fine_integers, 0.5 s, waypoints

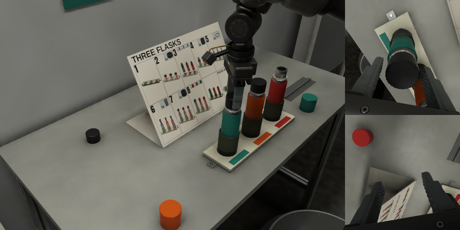R 438 -381 272, 0 0 -100, -100 3 0, 56. L 444 87 204, 0 0 -100, 31 -95 0, 56. Base. Camera 434 860 687, 18 -79 -58, -97 -23 0
43786,-38122,27170,21833,-22551,-3,5606,44353,8744,20355,30999,4950,55,5599,0,0,0

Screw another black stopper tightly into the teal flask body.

43749,-38123,27168,21830,-22551,-2,5606,44332,8703,20316,22583,21929,-11,5599,22,0,3
